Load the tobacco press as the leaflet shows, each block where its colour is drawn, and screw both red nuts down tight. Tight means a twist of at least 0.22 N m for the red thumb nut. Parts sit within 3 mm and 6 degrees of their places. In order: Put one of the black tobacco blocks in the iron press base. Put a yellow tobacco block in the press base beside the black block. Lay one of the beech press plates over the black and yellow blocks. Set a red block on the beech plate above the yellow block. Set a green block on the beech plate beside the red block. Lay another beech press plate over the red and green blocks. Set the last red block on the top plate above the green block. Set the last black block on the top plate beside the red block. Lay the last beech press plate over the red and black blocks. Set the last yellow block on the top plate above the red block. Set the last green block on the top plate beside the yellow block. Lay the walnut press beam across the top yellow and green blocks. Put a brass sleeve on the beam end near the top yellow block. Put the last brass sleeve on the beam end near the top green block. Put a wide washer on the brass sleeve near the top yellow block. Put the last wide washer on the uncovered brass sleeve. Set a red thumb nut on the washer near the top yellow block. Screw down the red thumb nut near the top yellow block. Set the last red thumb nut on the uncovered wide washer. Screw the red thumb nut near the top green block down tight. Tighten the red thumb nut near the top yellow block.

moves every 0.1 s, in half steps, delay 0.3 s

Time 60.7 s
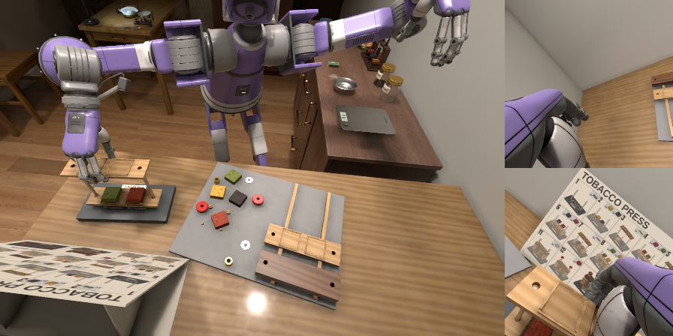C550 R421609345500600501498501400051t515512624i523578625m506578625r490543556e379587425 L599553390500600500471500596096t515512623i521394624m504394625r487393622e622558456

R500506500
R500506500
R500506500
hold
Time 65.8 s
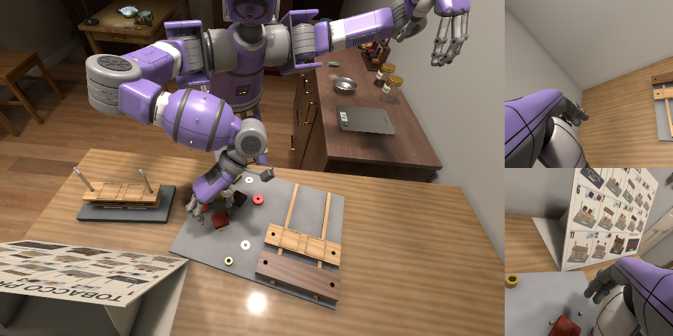C550 R485634331500600500410500456062t515508624i524585625m506585625r490541566e439566361 L599553390500600500471500596096t515512623i521394624m504394625r487393622e622558456

hold
hold
hold
R499502498t500503500i500497500m500497500
R499506498t500505500i500495500m500495500
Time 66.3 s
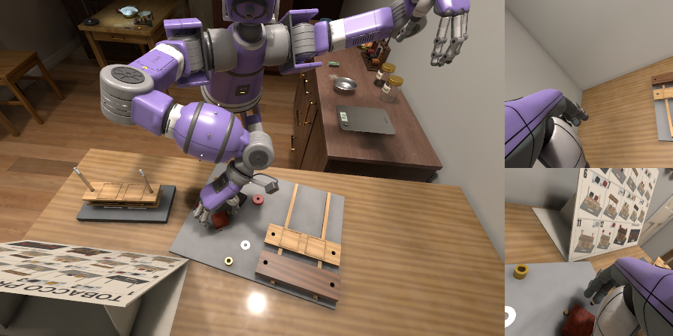C550 R487640331500600500409500459062t515508624i524585625m506585625r490541566e442569359 L599553390500600500471500596096t515512623i521394624m504394625r487393622e623558456

R499514498m500495500
R500520500t500504500i500495500m500495500
R500520500t500504500i500495500m500495500
R500516500t500504500i500495500m500495500
R500510500t500504500i500495500m500495500
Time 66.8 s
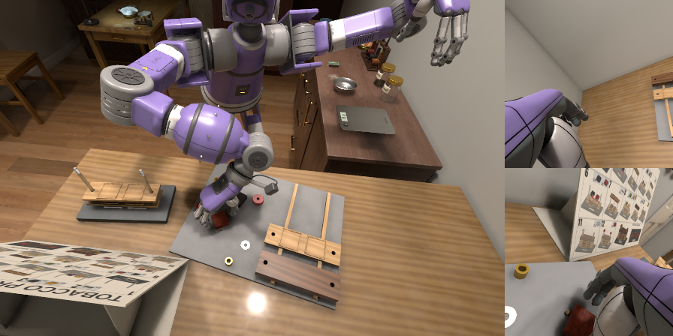C550 R487641330500600500409500459054t515512624i524581625m506581625r490541566e443570359 L599553390500600500471500596096t515512623i521394624m504394625r487393622e623558456

Rt500504500i500495500m500495500
Rt500504500i500495500m500495500
Rt500504500i500495500m500495500
Rt500500499i500495500m500495500
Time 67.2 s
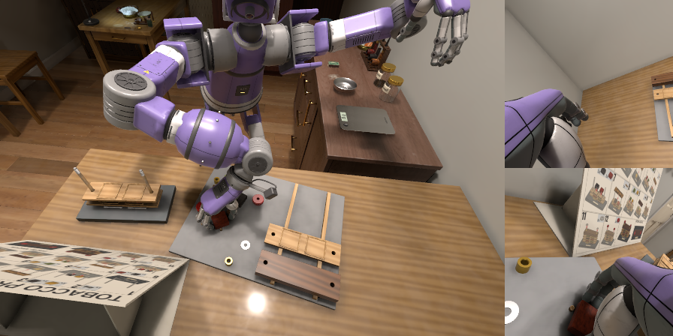C550 R487645330500600500409500459042t515517624i524574625m506574625r490541566e443572359 L599553390500600500471500596096t515512623i521394624m504394625r487393622e623558456

R500496500t500504499i500498499m500498499r500500499
R500482500t501512498i500496499m500496498r500500497
R494464500500496500500t501520496i499495498m500495497
R476442504499486498500i499493499m500493498r500500497e463460515
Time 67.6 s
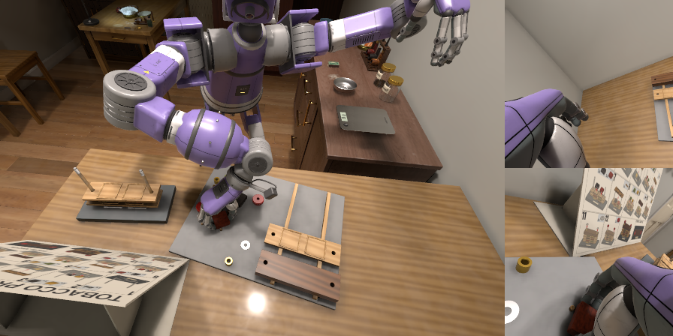C550 R487645330500600500409500459038t515517624i524570626m506570626r490541566e443572359 L599553390500600500471500596096t515512623i521394624m504394625r487393622e623558456

R454428510500476500500i499491498m500492497r500500497
R438420513500468500500m499491497r500500497
R433424515500464500500t502516497r500500497
R428424515500462500500r500500497
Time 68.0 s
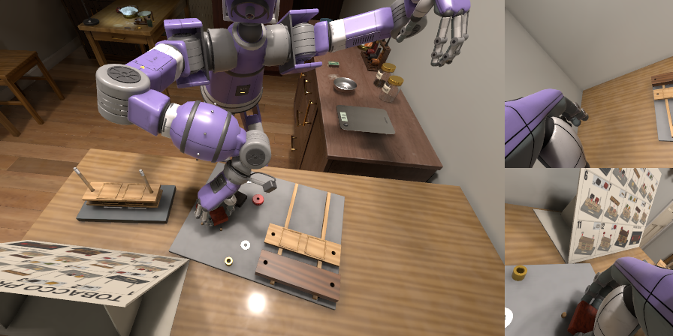C550 R485638331500600500411500455035t515521624i524571625m507571625r490541563e439567360 L599553390500600500471500596096t515512623i521394624m504394625r487393622e623558456

R428426515501462502500
R426428515501462502500t501517497m500492498r500501497
R424436514500462500500
R418448517500462500500e407550579
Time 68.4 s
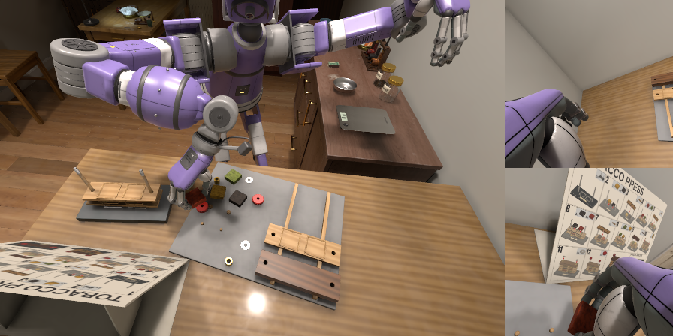C550 R469618334501600500428500431035t515520624i524570625m506570625r490541559e412560374 L599553390500600500471500596096t515512623i521394624m504394625r487393622e623558456

R412460517500460500500r500501499e416568585
R405476517501462502500e423572592
R400484520501462502500
R396494521501460502500
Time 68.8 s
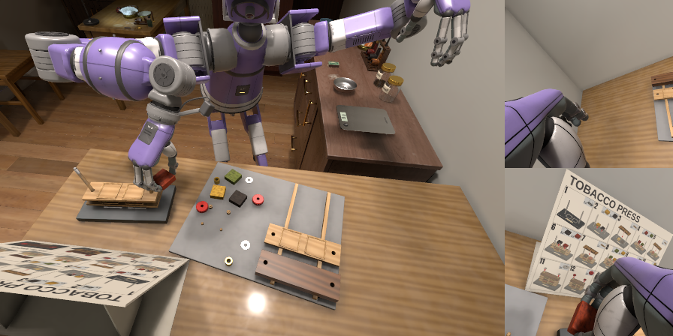C550 R452606338501600499450500413035t515520624i524570625m506571625r490542557e393569391 L599553390500600500471500596096t515512623i521394624m504394625r487393622e623558456

R396500521500462500500e459556610 Le500500500
R400516520500464500500e473548607
R406536519501466502500
R438568513501476502500
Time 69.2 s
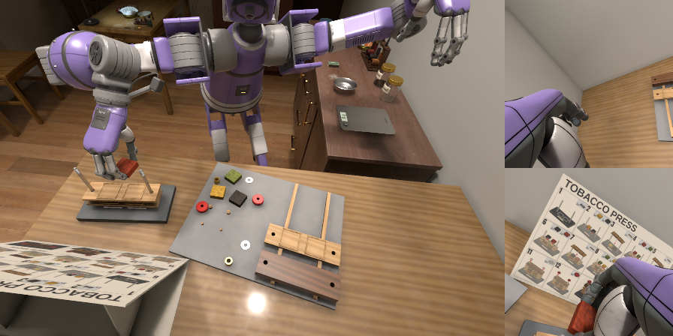C550 R430603342501600500477500403035t515520624i524570625m506571625r490542556e381583414 L599553390500600500471500596096t515512623i521394624m504394625r487393622e623558456

R472594505
R492596501500496500500e500516537
R500580500e501516523 Le501500502
R500560500
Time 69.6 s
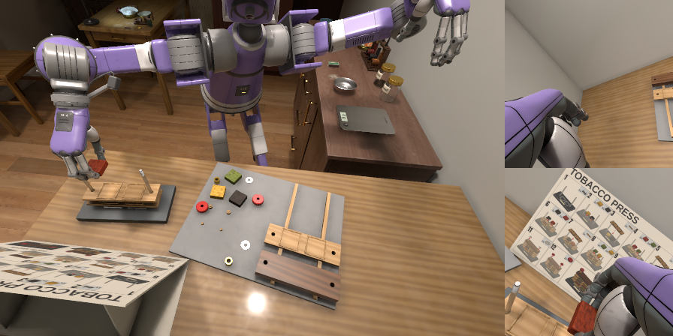C550 R415611345500600500497500400035t515520624i524570625m506571625r490542556e379589429 L598553391500600500471500596096t515512623i521394624m504394625r487393622e622558456

R500536500
R501518502
hold
hold
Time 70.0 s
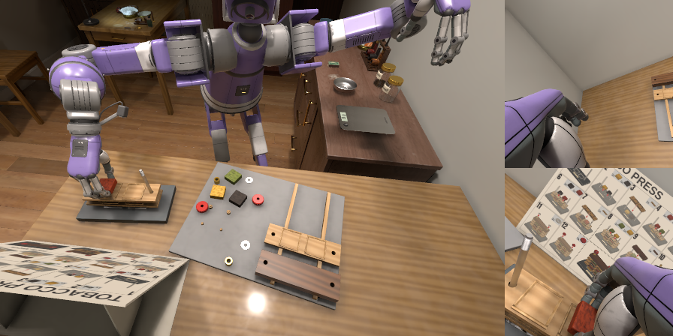C550 R413629345500600500499500400035t515520624i524570625m506571625r490542556e379592435 L598553390500600500471500596096t515512623i521394624m504394625r487393622e623558456

R502500499t501509499i499496499m500496499
Rt500499500i500499500m500499500
Ri500501500m500501500
R501498502t500499500i500502500m500502500
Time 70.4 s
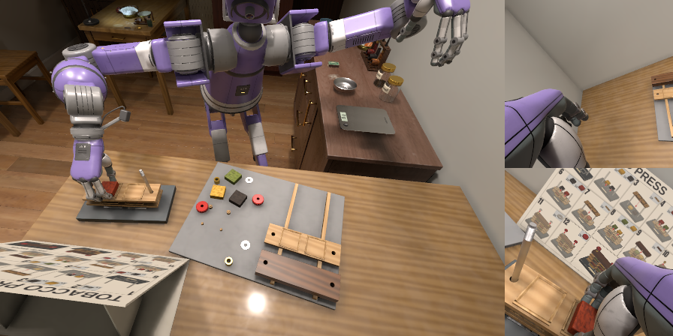C550 R414630345500600500498500400035t515520624i524570625m506571625r490542556e379592435 L599553390500600500471500596096t515512623i521394624m504394625r487393622e623558456

R500496500t500499500i500503500m500503500
R500494500t500498500i500503500m500503500
R500484500t500493500i500509500m500509500r500499504
R500470500i500509500m500509500r500498506
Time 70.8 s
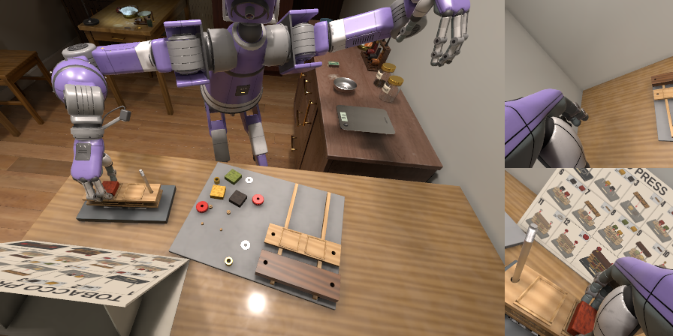C550 R414630345500600500498500400040t515518625i524572625m506573625r490542556e379592435 L599553390500600500471500596096t515512623i521394624m504394625r487393622e623558456

R502444499r500498506
R502418499r500499505e500498474
R512406502500502500500r500500504
R529408501500504500500
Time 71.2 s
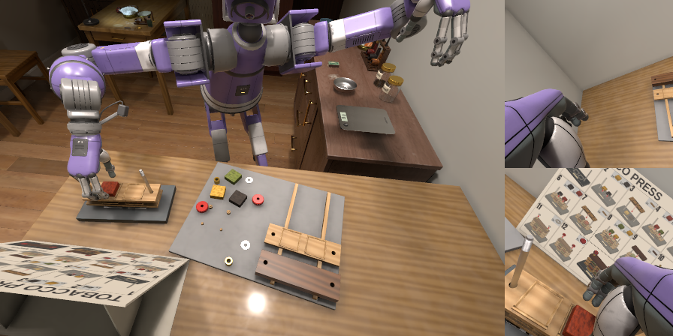C550 R414623345500600500498500400055t515512625i524582625m506582625r490540562e378591434 L599553390500600500471500596096t515512623i521394624m504394625r487393622e623558456

R562436503501510502500r500500502
R588470505501514502500
R604490505500518500500
R606498506500518500500
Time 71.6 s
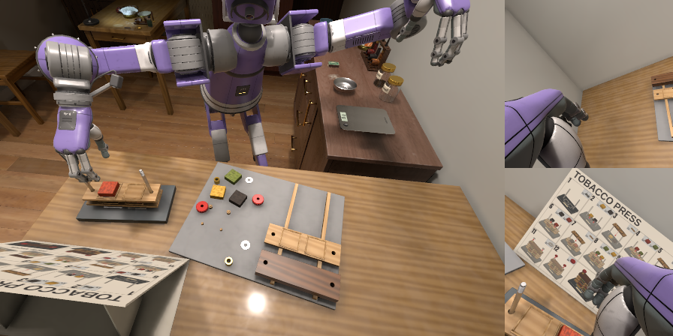C550 R421605345500600500495500400057t515511625i524582625m506583625r490540565e379587424 L598553390500600500471500596096t515512623i521394624m504394625r487393622e622558456

R606504506500518500500
R606510506502518499500e547456398
R604520505501518497500e556456401
R601532504499518498500e570460402
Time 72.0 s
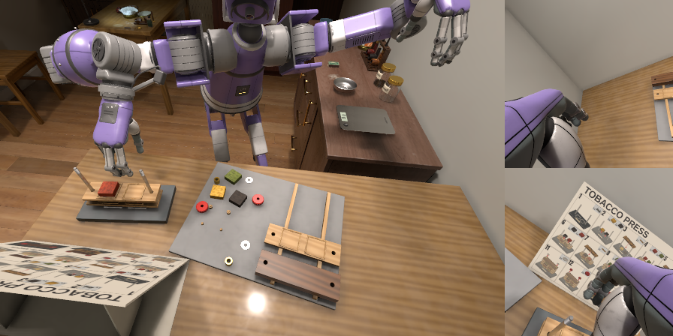C550 R443604347499600500481499402057t515511625i524582625m506583625r490540566e384579405 L599553390500600500471500596096t515512623i521394624m504394625r487393622e622558456

R595546504500518500500
R591554506500518500500
R588562505499518498500e591494417
R584566504501518497500e599482431
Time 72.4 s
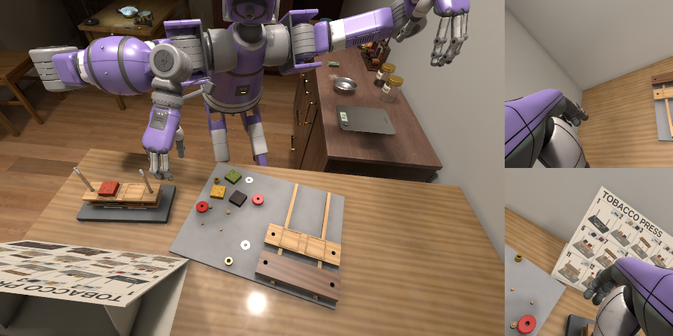C550 R463609348500600500470500405057t515511625i524582625m506583625r490540566e394572388 L599553390500600500471500596096t515512623i521394624m504394625r487393622e622558456

R582566505502518499500e603472440
R582566505500518500500e617472447
R577562503499516498500e606490458
R566560503499514498500
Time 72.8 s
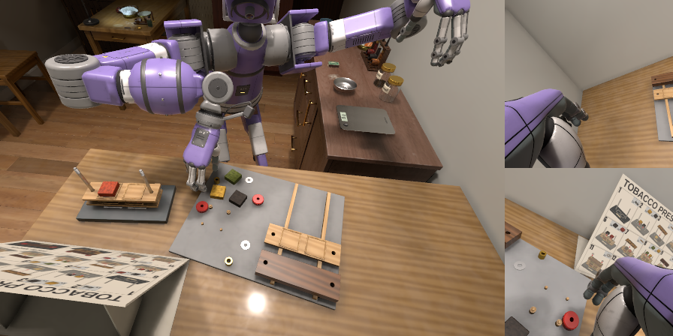C550 R484625349500600501456500410057t515511625i524582625m506583625r490540566e421567367 L598553390500600500471500596096t515512623i521394624m504394625r487393622e622558456

R543554504
R518540501
R503522501500500500500
hold
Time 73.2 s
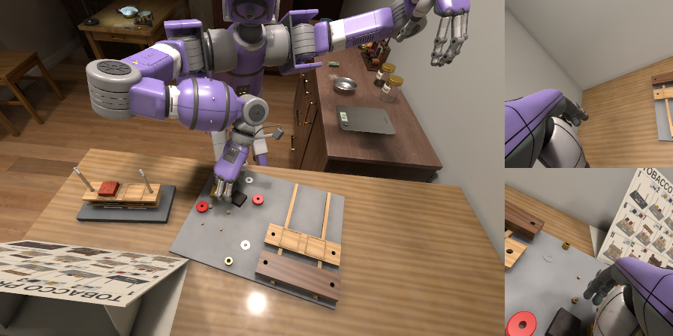C550 R497638350500600500447500415057t515511625i524582625m506583625r490540566e440569360 L599553390500600500471500596096t515512623i521394624m504394625r487393622e622558456

hold
hold
R499510498t500505500i500495500m500495500
R499520498
R500522500i500495500m500495500
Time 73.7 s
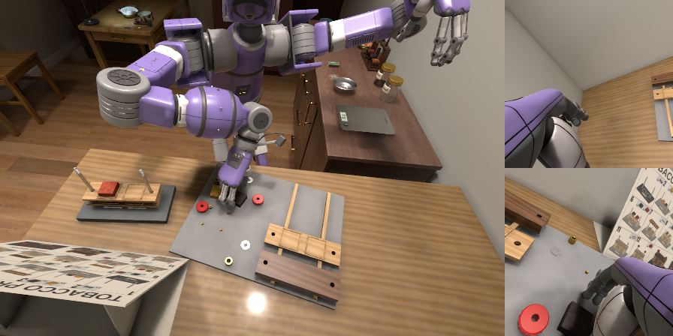C550 R498640350500600500447500415057t515511625i524582625m506583625r490540566e441571359 L599553390500600500471500596096t515512623i521394624m504394625r487393622e622558456

R502514499t500504500i500495500m500495500
R500508500t500504500i500495500m500495500
Rt500504500i500495500m500495500
Rt500504500i500495500m500495500
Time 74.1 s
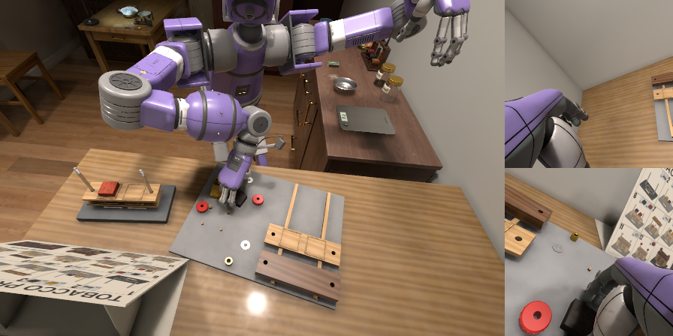C550 R498644350500600500447500415048t515515625i524578625m506578625r490540566e441573359 L599553390500600500471500596096t515512623i521394624m504394625r487393622e622558456

Rt500505500i500495500m500495500
Rt500500499i500499500m500498500
R500498500t500507499i500498500m500498499r500500499
R500484500t501514498i499495499m500495498r500500497
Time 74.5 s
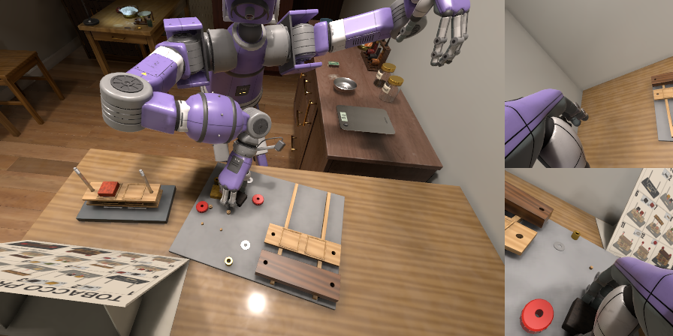C550 R498645350500600500447500415038t515519625i524571625m506572626r490540566e441573359 L599553390500600500471500596096t515512623i521394624m504394625r487393622e622558456

R494464500t501519496i499492498m500492497e490474506
R471444499500494500500r500500497e455460516
R448430495500486500500t501518496i499490498m499490497r500500497
R429426495500482500500
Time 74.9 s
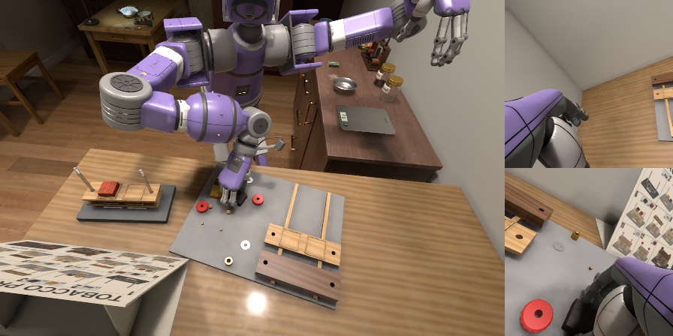C550 R498643350500600500447500415036t515520624i524571626m506571625r490540565e441573359 L599553390500600500471500596096t515512623i521394624m504394625r487393622e622558456

R418428495500480500500r500500497
R415428494500480500500
R415428494500480500500r500501497e390492580
R413430495500478500500e393512587
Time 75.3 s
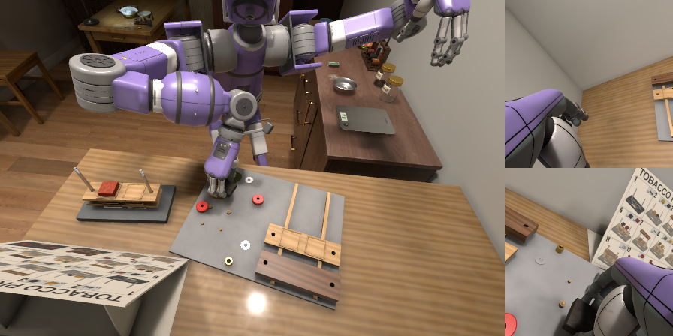C550 R488629349500600500455500411035t515521624i524571625m506571625r490540561e426565365 L599553390500600500471500596096t515512623i521394624m504394625r487393622e622558456

R413434495501478502500e407536584
R407444495501478502500r500501498e419556586
R402452493501478502500e427558591
R393468492501478502500
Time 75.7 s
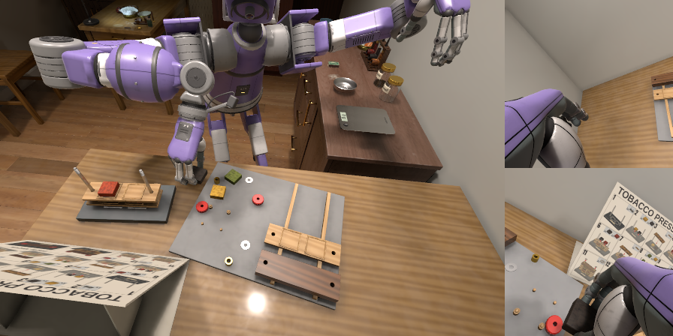C550 R467612348501600500471500404035t515521624i524571626m506571625r490541558e397567386 L599553390500600500471500596096t515512623i521394624m504394625r487393622e623558456

R390482491500478500500r499501499
R394508494500480500500
R406534493499482503500
R439568495499488503500
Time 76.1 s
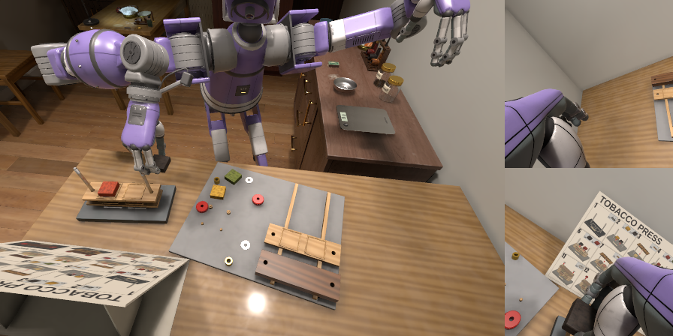C550 R445603346500600500487500401035t515521624i524571626m506571625r490542556e383580407 L599553390500600500471500596096t515512623i521394624m504394625r487393622e623558456

R471594497
R492596501500498500500
R500580500
R502560499
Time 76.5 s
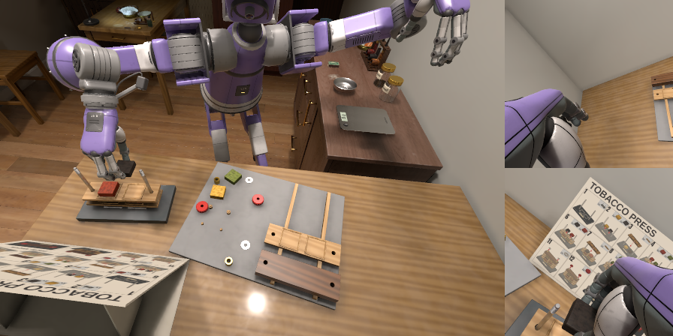C550 R429613345500600500498500400035t515521624i524571626m506571625r489543555e379587423 L598553390500600500471500596096t515512623i521394624m504394625r487393622e623558456

R500538500
R500518500
hold
hold
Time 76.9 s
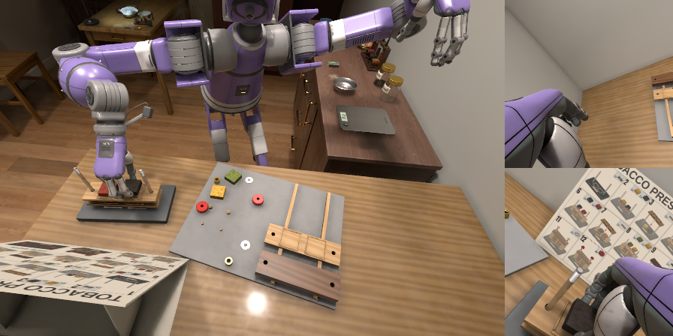C550 R428628345500600500499500400035t515521624i524571626m506571625r489543555e379588426 L599553390500600500471500596096t515512623i521394624m504394625r487393622e623558456

hold
R501500502t501509499i500495499m500495499
R501498502t500501500i500500501m500499500
Rt500499500i500501500m500501500
Rt500499500i500502500m500502500
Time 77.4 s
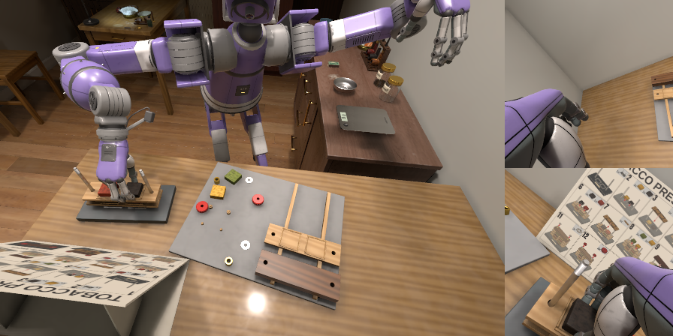C550 R428630345500600500499500400035t515520624i524570626m506571625r489543555e379588427 L599553390500600500471500596096t515512623i521394624m504394625r487393622e623558456

R502496499t500498500i500502500m500502500e501510497
R500492500t500498500i500503500m500503500e501508497
R499484498t500493500i500509500m500508500r500499504
R500472500t500488500i500514500m500513500r500499505
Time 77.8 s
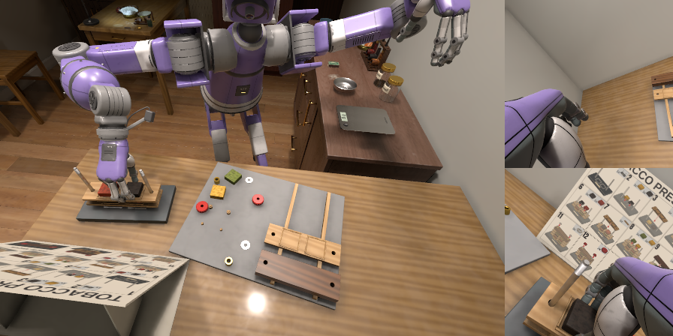C550 R428630345500600500499500400040t515518625i524573626m506573626r489543555e379589426 L599553390500600500471500596096t515512623i521394624m504394625r487393622e623558456

R500442500t500484500i500517500m500517500r500500506
R502414499t500484500i500516500m500516500r501499506
R516406496t500490499i500510499
R534410493500502500500r500498504
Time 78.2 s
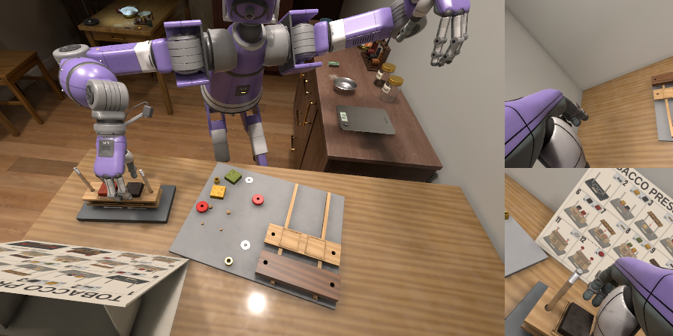C550 R428622345500600500499500400064t515507625i524586626m506586626r489542560e379588425 L599553390500600500471500596096t515512623i521394624m504394625r487393622e622558456

R565438484500506500500r500499502
R592470477500506500500
R604494474501506502500
R606506474500508500500e553454402
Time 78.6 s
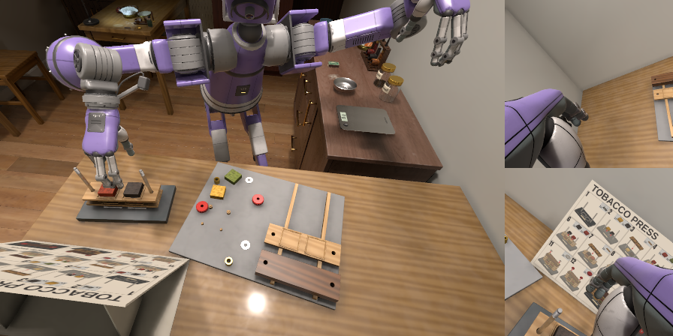C550 R436605343500600500496500400084t514497624i524596625m506596626r490540565e381582413 L598553391500600500471500596096t515512623i521394624m504394625r487393622e622558456

R608514473500508500500
R606518474500508500500
R603526477500508500500
R600530476499508498500
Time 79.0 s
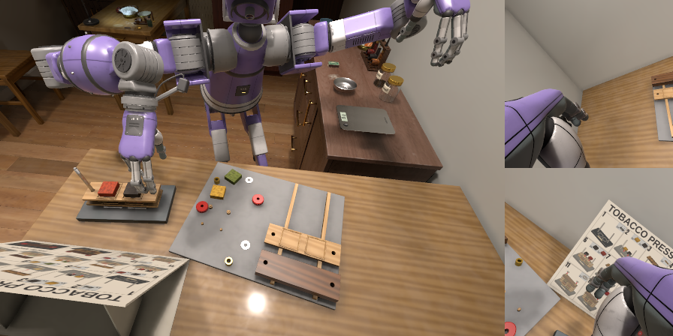C550 R458605337500600500491500400084t515497624i524596625m506596626r490540566e392572391 L599553390500600500471500596096t515512623i521394624m504394625r487393622e622558456

R602534475499508498500
R600536476500508500500e594492433
R600536476500506500500e597490442
R600536476499506498500
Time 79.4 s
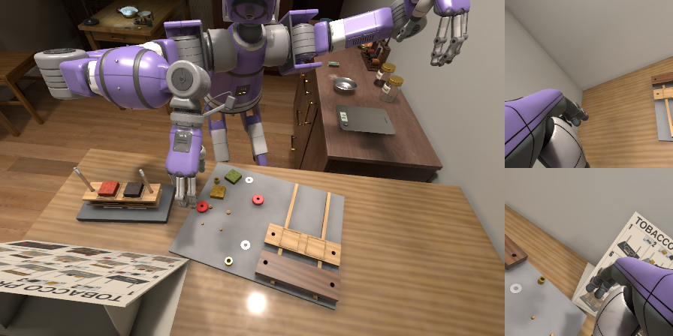C550 R478610333500600500486500401084t515497624i524596625m506596626r490540566e405569377 L599553390500600500471500596096t515512623i521394624m504394625r487393622e622558456

R600538476497508499500
R599536477497508499500
R600536476500508500500
R600536476500508500500e607514482
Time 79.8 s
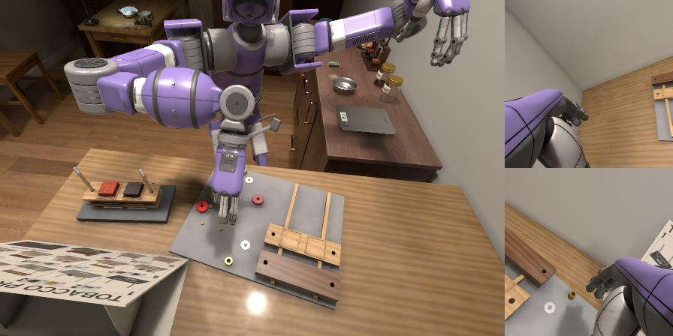C550 R502619327500600500479500402084t515497624i524596625m506596626r490540566e432568362 L599553390500600500471500596096t515512623i521394624m504394625r487393622e622558456

R600536476499506498500e608518490
R600536476497506499500e610522498
R592536477497508499500e606522506
R584536478499506498500
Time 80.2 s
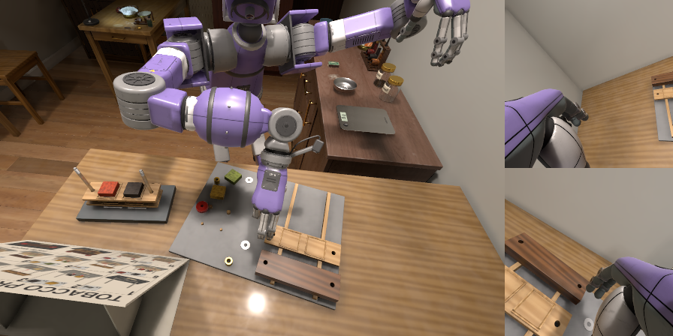C550 R524627322500600501474501404084t515497624i524596625m506596626r490540566e456572358 L599553390500600500471500596096t515512623i521394624m504394625r487393622e622558456

R554538484499504498500
R520534492
R503522497
hold
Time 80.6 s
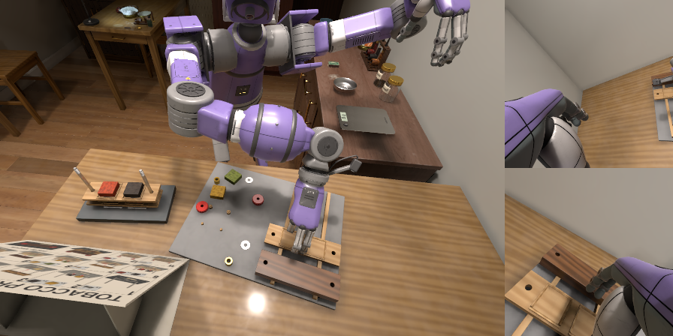C550 R542635318500600500469500405084t515497624i524596625m506596626r490540566e476577360 L599553390500600500471500596096t515512623i521394624m504394625r487393622e622558456

hold
R498512501
R498524501
R498528501
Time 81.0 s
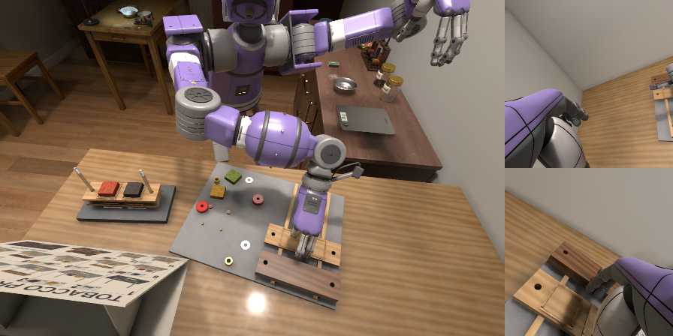C550 R542638317500600500469500405084t515497624i524596625m506596626r490540566e477579360 L599553390500600500471500596096t515512623i521394624m504394625r487393622e622558456

R500520500
R500512500
hold
hold
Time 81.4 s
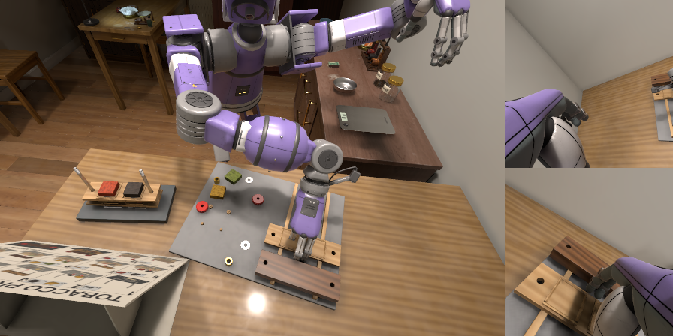C550 R542642317500600500469500405084t515497624i524596625m506596626r490540566e477582360 L599553390500600500471500596096t515512623i521394624m504394625r487393622e622558456

hold
R499500498t500507500i500494500m500496499
R501500497501498502500
Rt500507500i500494500m500495499
R500500500500500500500t500507500i500494500m500495500
Rt500507500i500494500m500495500
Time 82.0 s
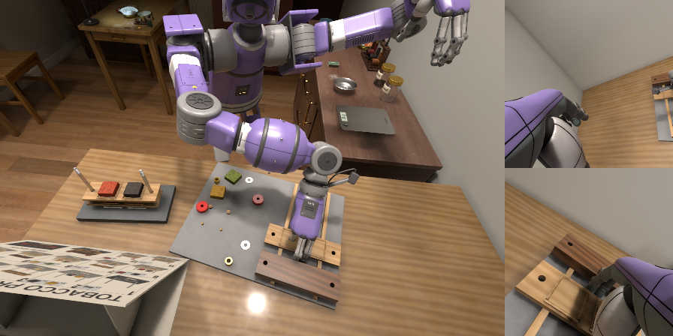C550 R542643317500600500469500405082t515498624i524595625m506595626r490540566e477582360 L599553390500600500471500596096t515512623i521394624m504394625r487393622e622558456

Rt500506500i500494500m500495500
Rt500506500i500494500m500495500
Ri500494500m500495500
Rt500505500i500495500m500495500
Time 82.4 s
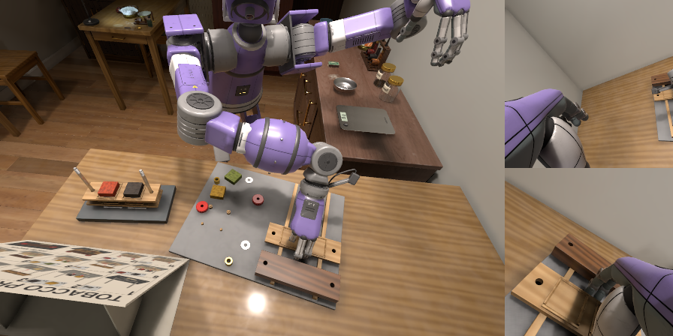C550 R542643317500600500470500405063t515509624i524586625m506588625r490540566e477583360 L599553390500600500471500596096t515512623i521394624m504394625r487393622e622558456

Ri500499500m500495500
Rt500499500m500495500
Rt501503500i500498500m500499500
Rt501512499i499494499m500496499r500500498
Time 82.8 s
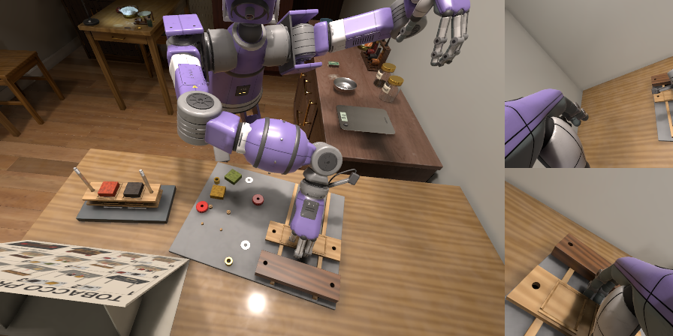C550 R542643317500600500470500405054t515513624i524581625m506583625r490540566e477583360 L599553390500600500471500596096t515512623i521394624m504394625r487393622e622558456

Rt501521497i499490499m500493498r500500497
Rt501521497i499490499m500492498
Rt501521497i499489499m500490498r500500497
Rr500500497
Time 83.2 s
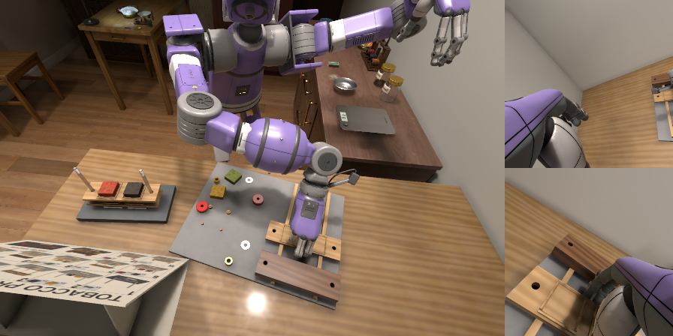C550 R542643317500600500470500405053t515513624i524580625m506581625r490540565e477582360 L599553390500600500471500596096t515512623i521394624m504394625r487393622e622558456

hold
Rr500500497
R500496500
R498482501
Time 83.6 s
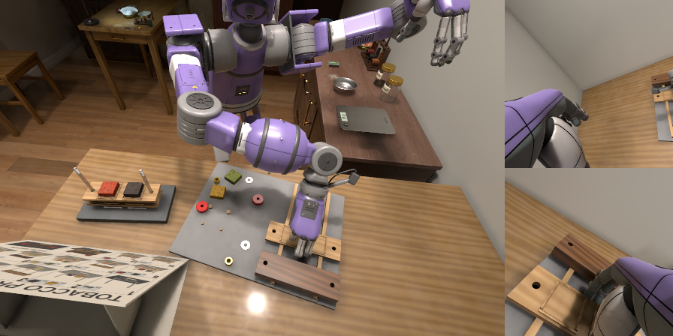C550 R542643317500600500470500405051t515515624i524580625m506581625r490540561e477583360 L599553390500600500471500596096t515512623i521394624m504394625r487393622e622558456

R493466503r500501498
R464452508500498500500e458466492
R434448514500494500500e426460487
R413448519500494500500r500501499e398464490
